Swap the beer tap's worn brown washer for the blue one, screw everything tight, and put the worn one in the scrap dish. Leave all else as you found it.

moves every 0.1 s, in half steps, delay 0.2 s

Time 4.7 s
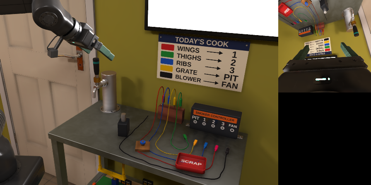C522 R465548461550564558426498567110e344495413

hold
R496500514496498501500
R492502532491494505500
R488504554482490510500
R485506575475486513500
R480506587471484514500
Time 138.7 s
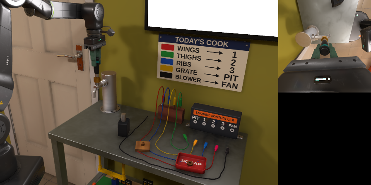C522 R449578528500600500452500412028e393498458

R497504499502614499500
R497504497502614499500
R497504497502606499500
R497502497502568499500
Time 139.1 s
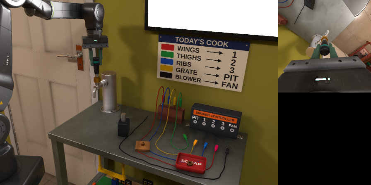C522 R449578528500600500403500477028e393498458

R497502497500526500500
hold
hold
R497504497500500500511
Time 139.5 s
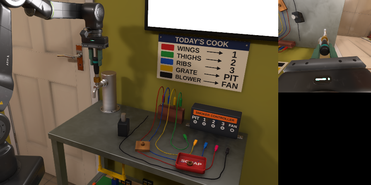C522 R449578528500600500404500527028e393498458

hold
hold
R499502498
R499498498502494499500
R499498498502454499500
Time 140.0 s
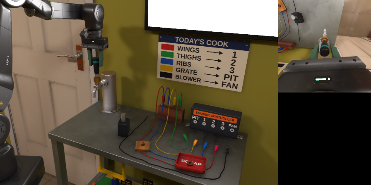C522 R449578528500600500404500527039e393498458

R497498499500412500500
R497498499499392498500
R497498499499388498500
R499496498500388500500
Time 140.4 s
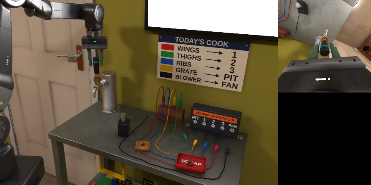C522 R449578528500600500401500484039e393498458

R499498498500388500500
R499500498500388500500
R497498499500388500500
R497498499500388500500
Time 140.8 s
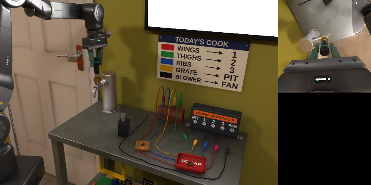C522 R449578528500600500446500416039e393498458

R497498499500386500500
R497498499500386500500
R499498498500388500500
R499498498500388500500
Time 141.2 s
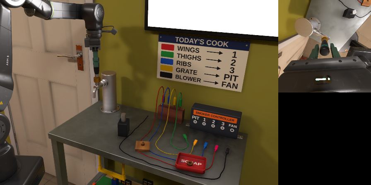C522 R449578528500600500526500403039e393498458

R499498498500388500500
R497498499500388500500
R497498499502388499500
R497498499502388499500
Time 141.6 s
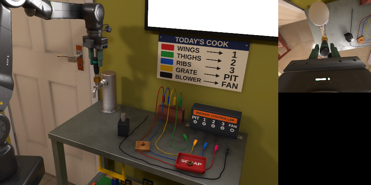C522 R449578528500600500589500454039e393498458

R499498496499388498500
R499498498499388498500
R497498499500388500500
R497498499500388500500
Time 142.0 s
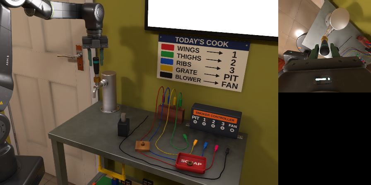C522 R449578528500600500594500535039e393498458

R499498498500388500500
R499498498500386500500
R499498498502386499500
R497498499502388499500
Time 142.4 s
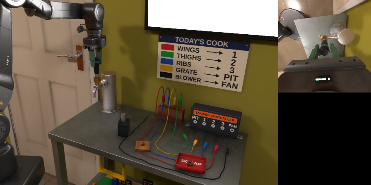C522 R449578528500600500537500593039e393498458

R497498497499388498500
R497498499499388498500
R497498499500396500500
R499498498500434500500
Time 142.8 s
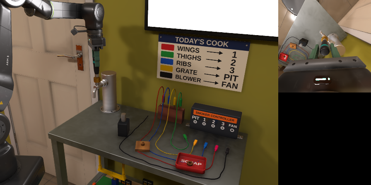C522 R449578528500600500455500590039e393498458

hold
R497500499502496499500
R497500499502500499461
hold
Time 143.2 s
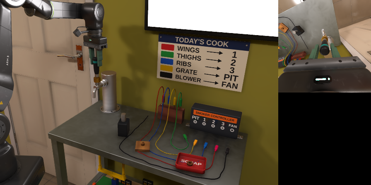C522 R449578528500600500424500565039e393498458

hold
hold
hold
hold
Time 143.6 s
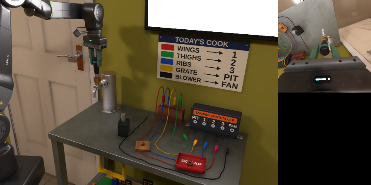C522 R449578528500600501424500565030e393498457

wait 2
R497498499500546500500
R497498499501592502500
R497498499501610502500
R497498499501612502500
